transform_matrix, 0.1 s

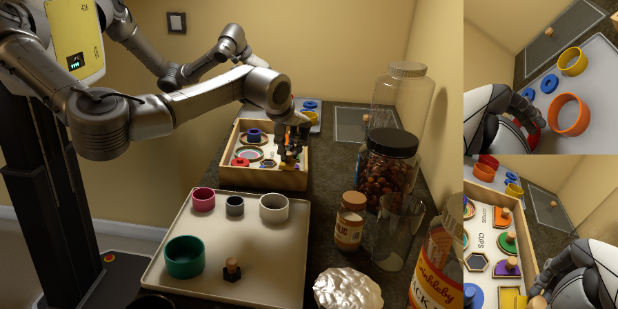R 728 -92 112, -1 1 -100, 54 84 0, 16, tips 16 34 135, 26 65 135, 7 66 135, -11 46 62. L 566 420 96, -9 18 -98, -96 -29 4, 66, tips 12 -10 134, 25 -92 135, 7 -92 135, -11 -43 71. Base. Camera 783 -948 573, -20 85 -48, 97 22 -1
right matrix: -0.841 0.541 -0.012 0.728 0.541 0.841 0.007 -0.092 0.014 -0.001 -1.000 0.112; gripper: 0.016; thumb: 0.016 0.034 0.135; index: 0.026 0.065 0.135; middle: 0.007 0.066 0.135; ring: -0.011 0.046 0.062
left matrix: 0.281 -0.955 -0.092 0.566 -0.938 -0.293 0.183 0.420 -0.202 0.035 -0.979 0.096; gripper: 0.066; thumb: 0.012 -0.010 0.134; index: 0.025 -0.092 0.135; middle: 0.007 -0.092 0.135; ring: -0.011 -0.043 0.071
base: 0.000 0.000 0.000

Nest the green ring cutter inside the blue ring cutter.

right matrix: -0.891 0.455 -0.006 0.731 0.455 0.891 0.006 -0.055 0.008 0.003 -1.000 0.097; gripper: 0.001; thumb: 0.016 0.040 0.132; index: 0.026 0.063 0.134; middle: 0.006 0.063 0.134; ring: -0.011 0.046 0.063
left matrix: 0.337 -0.935 -0.107 0.560 -0.910 -0.353 0.219 0.470 -0.243 0.024 -0.970 0.096; ring: -0.010 -0.043 0.072
